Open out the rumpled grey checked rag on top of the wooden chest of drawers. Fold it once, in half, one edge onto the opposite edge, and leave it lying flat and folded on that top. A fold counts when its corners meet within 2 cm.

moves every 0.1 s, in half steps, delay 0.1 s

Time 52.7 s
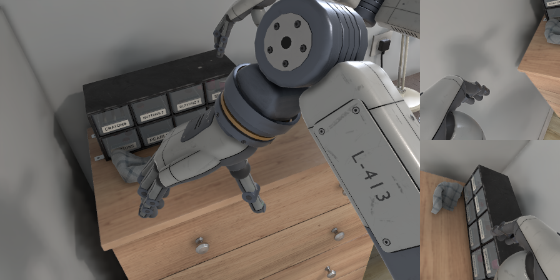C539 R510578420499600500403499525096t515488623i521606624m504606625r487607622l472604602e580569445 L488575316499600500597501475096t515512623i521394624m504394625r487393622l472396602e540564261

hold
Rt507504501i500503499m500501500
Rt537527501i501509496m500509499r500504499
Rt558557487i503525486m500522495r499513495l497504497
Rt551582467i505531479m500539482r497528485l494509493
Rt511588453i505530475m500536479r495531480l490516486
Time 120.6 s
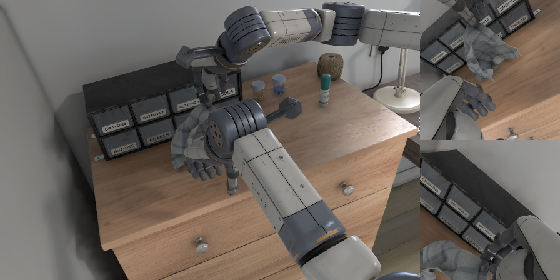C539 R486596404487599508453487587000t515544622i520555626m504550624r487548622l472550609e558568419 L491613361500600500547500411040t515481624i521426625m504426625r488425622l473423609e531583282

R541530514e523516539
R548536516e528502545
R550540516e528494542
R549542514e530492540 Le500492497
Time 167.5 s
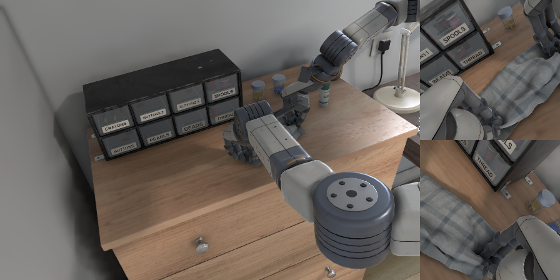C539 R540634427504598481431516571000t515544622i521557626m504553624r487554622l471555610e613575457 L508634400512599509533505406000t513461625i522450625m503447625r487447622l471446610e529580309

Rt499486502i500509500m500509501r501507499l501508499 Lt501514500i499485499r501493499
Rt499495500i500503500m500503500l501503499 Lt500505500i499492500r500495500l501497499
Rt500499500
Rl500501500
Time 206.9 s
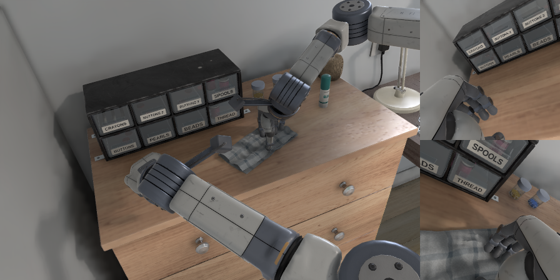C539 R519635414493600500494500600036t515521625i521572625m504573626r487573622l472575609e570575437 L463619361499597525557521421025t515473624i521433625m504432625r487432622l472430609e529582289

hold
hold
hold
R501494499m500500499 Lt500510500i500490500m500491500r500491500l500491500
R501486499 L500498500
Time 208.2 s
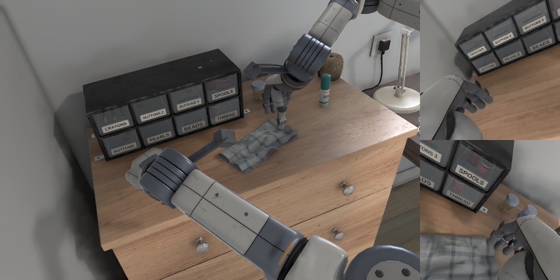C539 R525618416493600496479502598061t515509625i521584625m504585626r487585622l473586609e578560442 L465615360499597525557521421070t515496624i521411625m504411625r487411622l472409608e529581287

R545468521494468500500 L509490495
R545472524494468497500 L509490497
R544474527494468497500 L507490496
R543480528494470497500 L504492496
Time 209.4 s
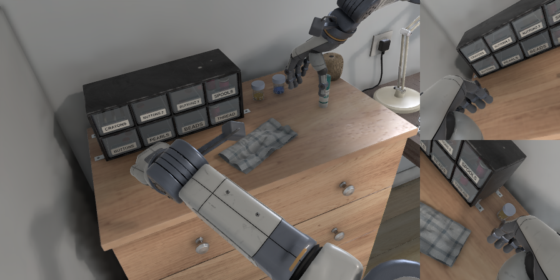C539 R545608427500599486437511577070t514504625i521589625m504589626r487589622l472591608e615564456 L468611358499597525557521421070t515496624i521411625m504411625r487411622l472409608e530580282

hold
hold
hold
hold
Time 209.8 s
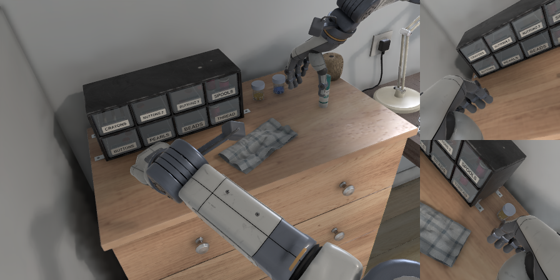C539 R545608427500599486437511577070t514504625i521589625m504589626r487589622l472591608e615564456 L468611358499597525557521421070t515496624i521411625m504411625r487411622l472409608e530580282

hold
hold
hold
hold
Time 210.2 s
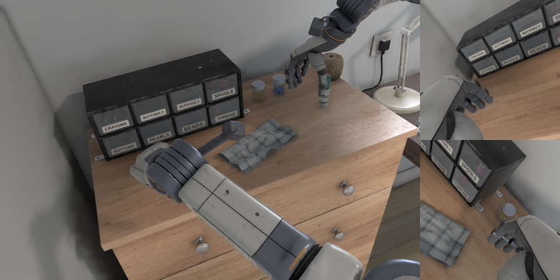C539 R545608427500599486437511577070t514504625i521589625m504589626r487589622l472591608e615564456 L468611358499597525557521421070t515496624i521411625m504411625r487411622l472409608e530580282

done
